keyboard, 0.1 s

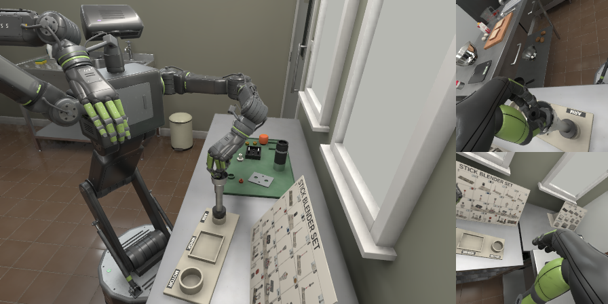R -265 278 565, 0 100 0, 78 0 -63, 96, tips 15 -12 123, 21 106 124, 4 106 125, -13 107 122, -28 104 102. L -9 496 710, 0 100 -2, 87 1 49, 12, tips 23 -34 123, 24 -64 125, 5 -57 123, -10 -42 56, -22 -42 51. Base. Camera 721, 2 51 86, 100 -3 0

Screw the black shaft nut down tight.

L> e4 x11
